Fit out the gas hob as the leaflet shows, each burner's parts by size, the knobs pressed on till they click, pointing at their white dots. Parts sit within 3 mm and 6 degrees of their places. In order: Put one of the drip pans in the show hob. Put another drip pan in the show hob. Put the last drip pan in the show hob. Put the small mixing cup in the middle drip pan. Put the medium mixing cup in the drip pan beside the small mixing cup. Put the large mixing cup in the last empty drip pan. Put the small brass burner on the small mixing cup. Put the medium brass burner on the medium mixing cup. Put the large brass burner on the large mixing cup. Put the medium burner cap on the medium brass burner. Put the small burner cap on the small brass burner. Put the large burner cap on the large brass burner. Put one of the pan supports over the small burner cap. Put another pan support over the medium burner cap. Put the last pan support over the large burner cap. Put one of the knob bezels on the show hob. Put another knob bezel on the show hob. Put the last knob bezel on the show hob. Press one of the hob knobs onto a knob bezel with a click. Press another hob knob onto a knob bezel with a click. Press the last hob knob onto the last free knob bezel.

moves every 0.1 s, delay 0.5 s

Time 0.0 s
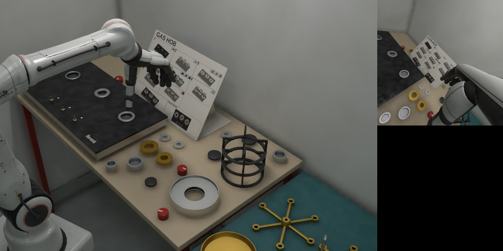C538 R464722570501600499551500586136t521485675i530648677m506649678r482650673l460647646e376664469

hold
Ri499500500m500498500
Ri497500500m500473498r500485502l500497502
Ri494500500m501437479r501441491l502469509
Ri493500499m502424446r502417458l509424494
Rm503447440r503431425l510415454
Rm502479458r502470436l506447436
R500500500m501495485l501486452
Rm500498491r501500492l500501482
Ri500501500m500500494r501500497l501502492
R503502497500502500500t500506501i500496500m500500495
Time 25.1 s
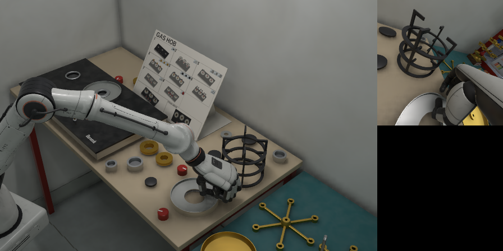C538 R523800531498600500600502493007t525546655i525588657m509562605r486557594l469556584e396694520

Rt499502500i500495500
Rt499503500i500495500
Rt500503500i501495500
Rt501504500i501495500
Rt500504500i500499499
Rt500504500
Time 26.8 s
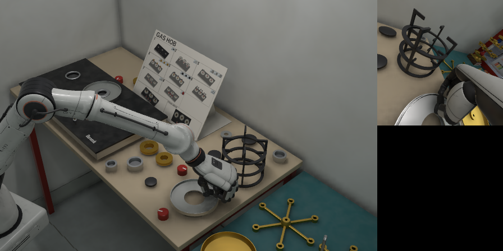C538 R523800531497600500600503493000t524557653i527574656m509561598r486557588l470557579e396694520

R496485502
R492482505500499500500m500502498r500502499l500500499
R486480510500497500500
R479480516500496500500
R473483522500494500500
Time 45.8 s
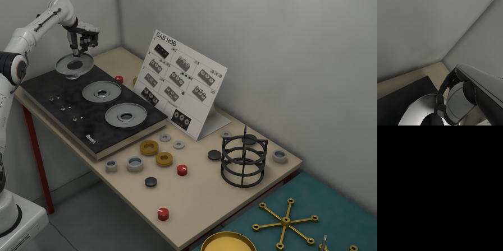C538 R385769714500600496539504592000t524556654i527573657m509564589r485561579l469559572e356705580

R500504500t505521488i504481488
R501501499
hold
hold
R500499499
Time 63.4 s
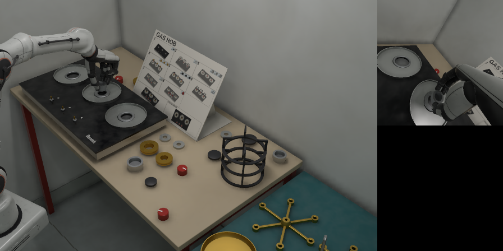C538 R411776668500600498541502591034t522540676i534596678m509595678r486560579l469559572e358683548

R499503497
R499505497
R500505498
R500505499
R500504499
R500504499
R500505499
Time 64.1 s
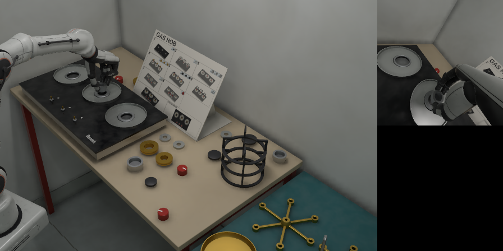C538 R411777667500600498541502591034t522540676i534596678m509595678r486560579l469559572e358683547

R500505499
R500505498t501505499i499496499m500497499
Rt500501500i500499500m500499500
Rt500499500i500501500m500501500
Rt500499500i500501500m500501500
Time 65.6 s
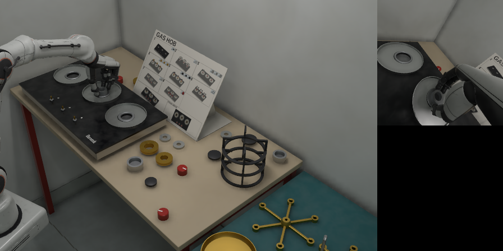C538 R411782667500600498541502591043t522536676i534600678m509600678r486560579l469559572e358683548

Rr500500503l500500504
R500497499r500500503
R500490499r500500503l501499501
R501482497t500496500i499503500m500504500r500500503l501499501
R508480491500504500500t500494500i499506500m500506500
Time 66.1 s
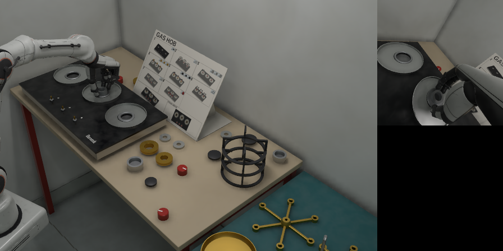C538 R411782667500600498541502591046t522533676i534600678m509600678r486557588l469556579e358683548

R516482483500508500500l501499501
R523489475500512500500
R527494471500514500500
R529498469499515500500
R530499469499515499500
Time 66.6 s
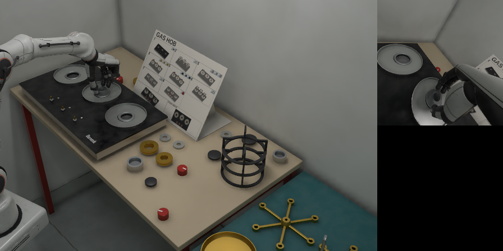C538 R411778667500600498541502591048t522532676i534601678m509601678r486557593l469556583e358683547

R528501470499514499500
R525501473499513500500
R521501477499511500500
R517500481499509499500
R511500486499506499500
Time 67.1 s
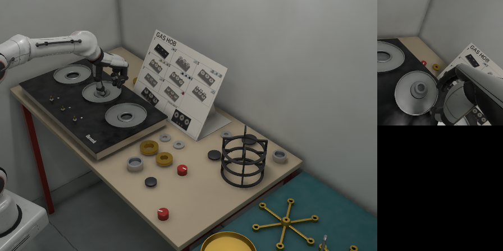C538 R423773654499600499560502580058t522527676i533606678m509606678r486557594l470555584e357680540

R506500492499503499500
R503500496
hold
R500499499500501500500
hold
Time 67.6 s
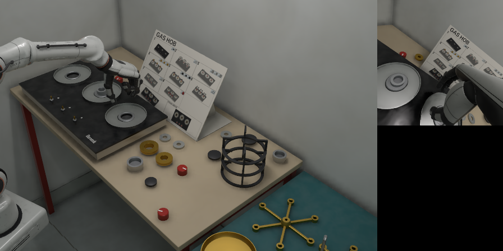C538 R436774641498600499577502564058t522527676i533606678m509606678r486557594l470555584e357679536

hold
B500499500
B499493500
B498483500
B497471500
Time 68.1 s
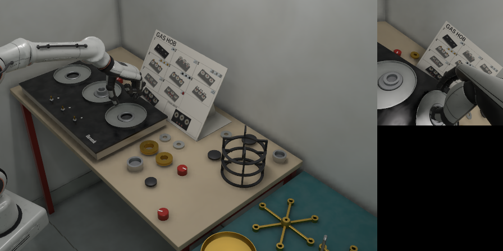C538 R438774639499600499579502561058t522527676i533606678m509606678r486557594l470555584e357679536

B496460500
B495451501
B495444501
B494439500
B493436500
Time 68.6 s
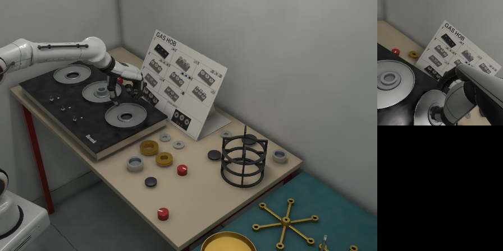C538 R440774637499600498579502561058t522527676i533606678m509606678r486557594l470555584e359679534

B493436501
B494437501
B494440500
B495445500
B495453500
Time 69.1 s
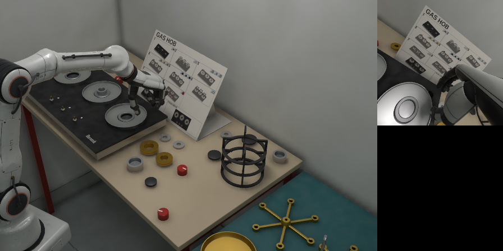C538 R463774621499600498579502561058t522527676i533606678m509606678r486557594l470555584e382679518

B496463501
B497474500
B499485500
hold
hold
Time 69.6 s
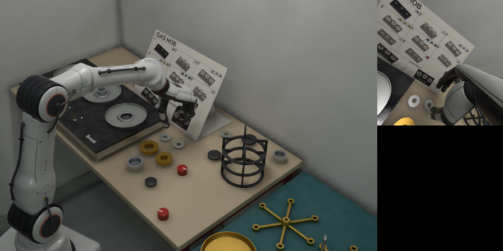C538 R490774601498600499579502561058t522527676i533606678m509606678r486557594l470555584e409679498

hold
hold
R503490499500501500500
R507480500500503500500
R518475501500506500500
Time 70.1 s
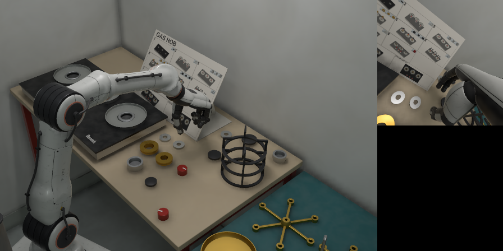C538 R500774594498600499579502561058t522527676i533606678m509606678r486557594l470555584e419679491

R529476502500510500500
R541482503500514500500
R548488503500516500500
R550496502500517500500
R551501502500518499500
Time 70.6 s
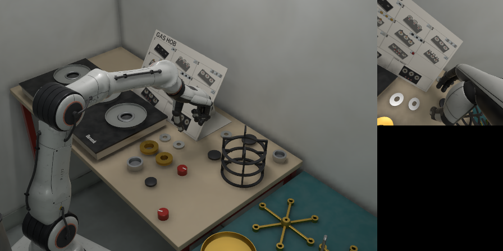C538 R501770594499600499580502560058t522527676i533606678m509606678r486557594l470555584e419679491

R552506500500518498500
R552509498500517498500
R551510495500517499500
R551511492500518499500
R549513488500518499500
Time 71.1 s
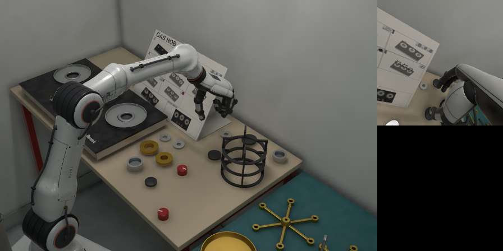C538 R523762596497600499593503537058t522527676i533606678m509606678r486557594l470555584e430685501

R548515485499517498500
R544518482499516498500
R540521480500515499500
R534523479500510499500
R528524480500505499500
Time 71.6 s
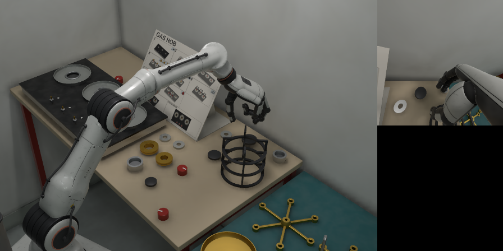C538 R552766594497600500600503504058t522527676i533606678m509606678r486557594l470555584e447700514

R520521484
R512518490
R505513495
R501509498
R500504499
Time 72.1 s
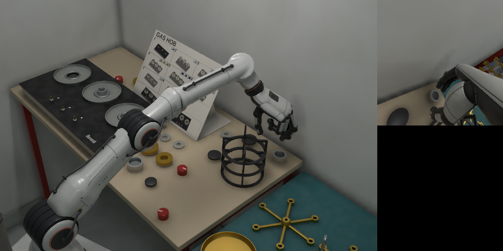C538 R575777585498600500597502476058t522527676i533606678m509606678r486557594l470555584e464722521

hold
hold
R499499500
hold
hold
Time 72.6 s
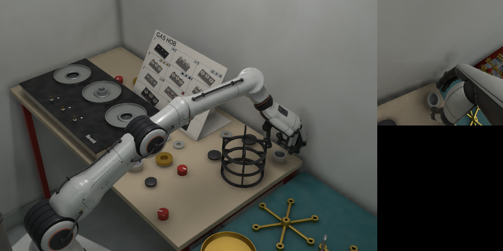C538 R581786580498600500597502475058t522527676i533606678m509606678r486557594l470555584e467726519

hold
hold
R498498499
hold
R498498500
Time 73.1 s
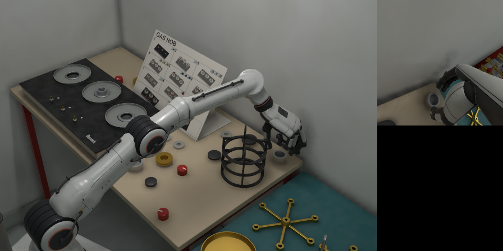C538 R581787580498600500597502475058t522527676i533606678m509606678r486557594l470555584e467725519

hold
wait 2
R499503500
R500507500
R500511500500501500500
R499512499
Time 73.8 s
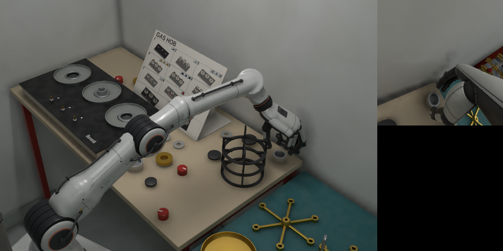C538 R581787580498600500597502475058t522527676i533606678m509606678r486557594l470555584e467725519

R499511499
R499507499
R499504499
R499502500
R499500500
hold
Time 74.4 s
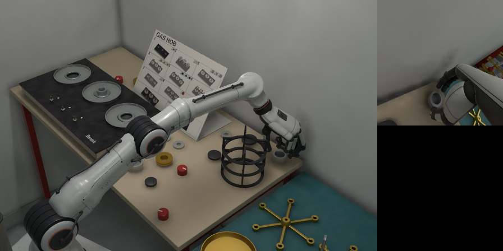C538 R581791580498600500597502474058t522527676i533606678m509606678r486557594l470555584e467726520

hold
Rt500503501i500497500m500497500
Rt500509501i500492500m500491500
Rt500507500m500493500
Rt500505499i500498500m500498499r500500499l500500499
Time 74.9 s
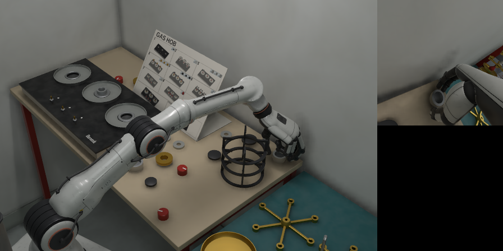C538 R581794580498600500597502474058t522527676i533606678m509606678r486557594l470555584e467726520

Rt500507498i500497499m500497498r500500496l500501497
Rt500510498i500496499m500496498l501501496
Rm500495499r500500496l501501496
Rr500500496l501501496
Ri499496499r500500496
Rm500495499r500501496l500501497
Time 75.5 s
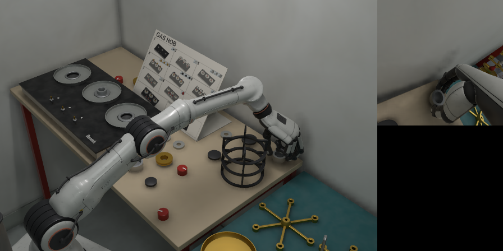C538 R581794580498600500597502474044t522535676i533600678m509600677r486557592l470556583e467726520

Rr499501496l500501497
R499497499
R499491499r499501496l500501497
R499483499
R498474500
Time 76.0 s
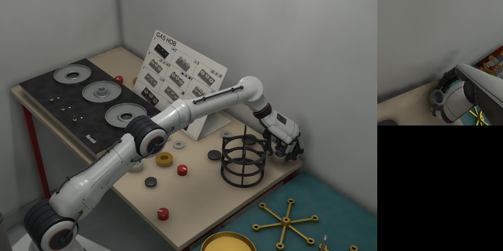C538 R581794580498600500597502474042t521535676i533599678m509599678r487557586l470557578e467726520

R496466500500499500500r500502499l500501499
R492457499499498500500
R488451499499497500500
R482447500500495500500t501509499r500502499
R476446500500493500500
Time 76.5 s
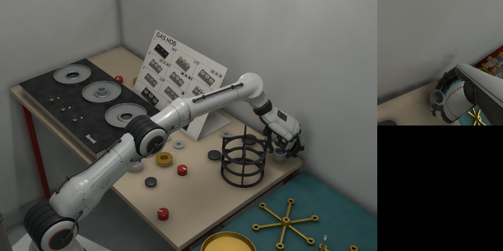C538 R581790580498600500597502474042t521535676i533599678m509599678r486558581l469559573e467725520

R468447500500492500500
R462454502500490501500
R456464505500488501500
R452473507500487500500
R449484509500486500500
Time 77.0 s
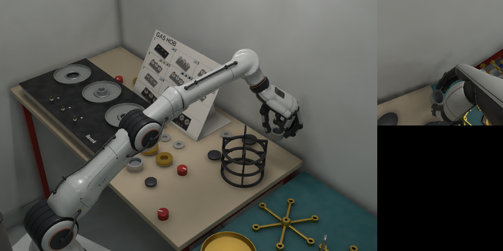C538 R574762580499600500598501481042t522535677i533599678m509599678r486561580l469560573e461715517

R447494511500485501500
R448501513500486501500
R448503515500486501500
R448503517500485501500
R448504518500485501500
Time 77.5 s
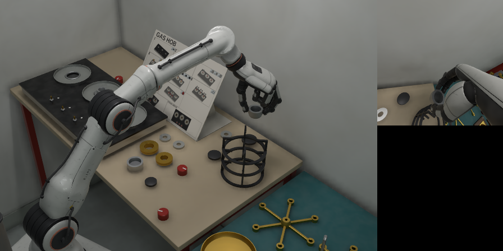C538 R553745583500600500600500502042t522535677i533599678m509599678r486561580l469560573e447697509

R449504519500485501500
R450504521500485501500
R451503521501485501500
R451504521501486501500
R451503521500486501500
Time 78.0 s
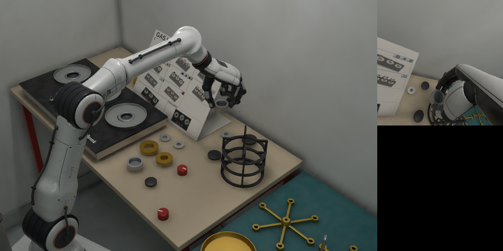C538 R525746592500600499596500530042t522535677i533599678m509599678r486561580l469560573e429684499

R451504522500485502500
R451504522501485502500
R451504522501485501500
R452503521501485501500
R451504521500485501500
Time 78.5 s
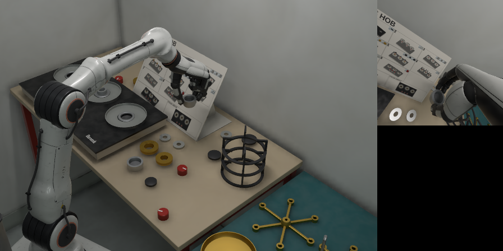C538 R497749604500600498584500555042t522535677i533599678m509599678r486561580l469560573e419680494

R451506520500486501500
R451510519501486501500
R455519516501487502500
R460526514501488502500
R469531510501490501500
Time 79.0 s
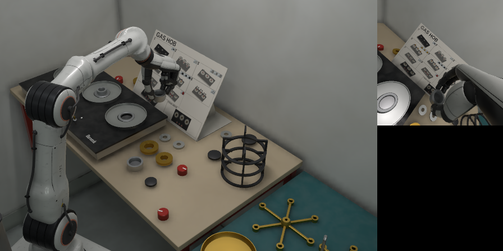C538 R470752616500600498565501576042t522535677i533599678m509599678r486561580l469560573e414679493

R477531506501493501500
R486528503501496501500
R494523502
R498516500
R499509499
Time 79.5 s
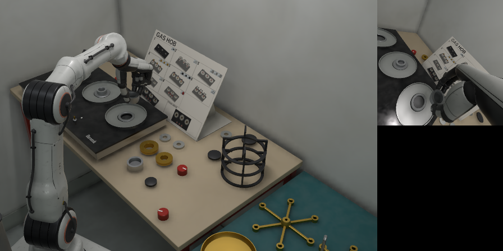C538 R446762626501600498544502590042t522535677i533599678m509599678r486561580l469560573e411679496

R500504499
hold
R501500499
hold
hold
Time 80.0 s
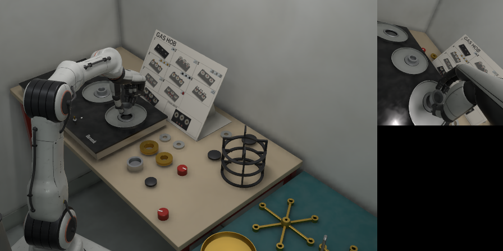C538 R440775627501600498539502592042t522535677i533599678m509599678r486561580l469560573e410680499

hold
hold
hold
R501499498
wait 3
R500500498500499500500
R499501497
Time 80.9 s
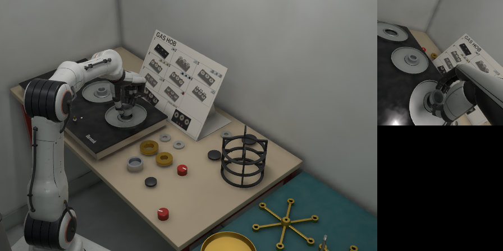C538 R440776628500600498539501592042t522535677i533599678m509599678r486561580l469560573e410681500

R499503497
R499504497
R500504498t499509498
R500504499
R500504499
R500505499
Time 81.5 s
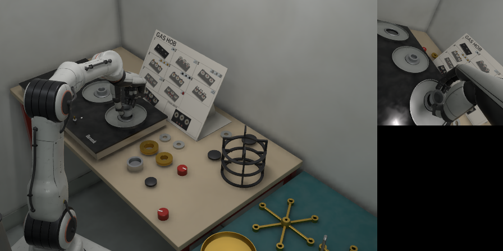C538 R440777627500600498538502593042t522535677i533599678m509599678r486561580l469560573e410680499

R500504499
R500504499
R500503498t500506499i500497500m500497499
R500502498t500501500i500499500m500499500
Rt500499500i500501500m500501500
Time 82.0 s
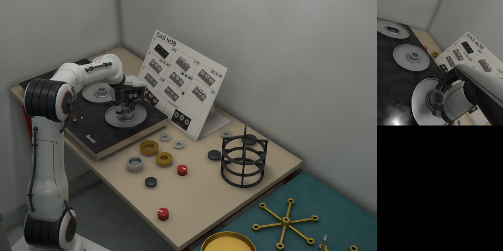C538 R440780627500600498538502593042t521535677i533599678m509599678r486561580l469560573e411681500

Rt500499500i500502500m500501500
Rt500498500i500502500m500502500
Rt500497500i500503500m500503500
Rt500496500i500503500m500505500
Ri500501500
Rt500497500r500499502l500499502
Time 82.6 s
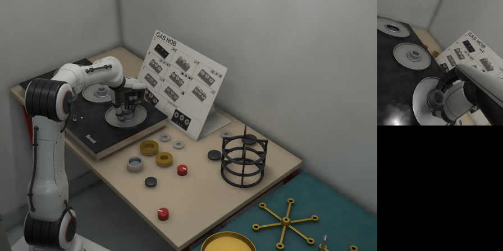C538 R440782627500600498538501593045t521534677i534601678m509600678r486561580l469560573e411681501

Rm500499500r500500505l500500504
Ri500501500m500499500r500498505l500498505
Rr500495506l501497508
Rr500497506l502497505
Rr500498505l501498504
Rl500500502
